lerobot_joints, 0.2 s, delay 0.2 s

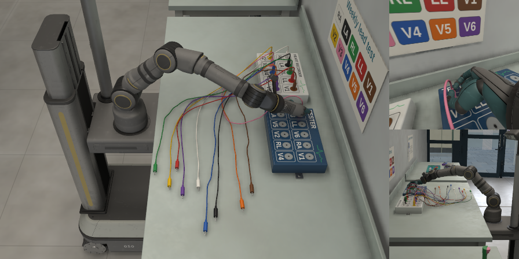R joints 9 36 -20 71 72 37 -10, 685 -129 920, 49 61 -63, 79 -62 1, 0, tips 17 31 90, 16 48 90, 5 36 57. Torso joints 358. Base. Camera 332 -1189 1917, -1 69 -72, 100 1 -1
{"j1.pos": 9.2, "j2.pos": 35.8, "j3.pos": -20.5, "j4.pos": 70.8, "j5.pos": 71.8, "j6.pos": 36.9, "j7.pos": -10.5, "grip.pos": 0, "thumb_x.pos": 17.0, "thumb_y.pos": 31.3, "thumb_z.pos": 90.0, "index_x.pos": 15.7, "index_y.pos": 47.6, "index_z.pos": 89.6, "middle_x.pos": 5.2, "middle_y.pos": 36.4, "middle_z.pos": 56.6, "t1.pos": 357.9, "forward.pos": 0.0, "left.pos": 0.0, "turn_left.pos": 0.0}

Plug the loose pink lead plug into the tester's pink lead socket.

{"j1.pos": 9.2, "j2.pos": 36.4, "j3.pos": -20.1, "j4.pos": 71.2, "j5.pos": 72.1, "j6.pos": 36.5, "j7.pos": -11.1, "grip.pos": 0, "thumb_x.pos": 16.8, "thumb_y.pos": 45.2, "thumb_z.pos": 81.8, "index_x.pos": 17.7, "index_y.pos": 35.4, "index_z.pos": 83.4, "middle_x.pos": 5.2, "middle_y.pos": 37.4, "middle_z.pos": 53.0, "t1.pos": 357.1, "forward.pos": -0.1, "left.pos": 0.0, "turn_left.pos": 0.0}
